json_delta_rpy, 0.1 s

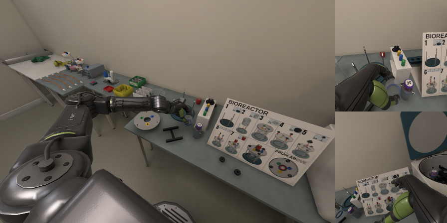R 420 -307 1140, 29 77 -58, 93 -36 -1, 96, tips 15 -12 123, 21 106 124, 4 106 125, -13 107 122, -28 104 102. L 529 156 961, 9 -57 -82, -99 -16 0, 37, tips 15 -20 124, 24 -72 125, 6 -72 125, -10 -42 56, -22 -41 52. Base. Head 30 44. Camera 93 41 1432, 63 36 -69, 50 -87 0

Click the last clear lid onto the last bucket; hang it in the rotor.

{"left": {"position": {"x": 11.8, "y": -4.2, "z": 5.9}, "rotation": {"roll": 0.1, "pitch": 0.1, "yaw": -1.7}, "grip": 0.24}}
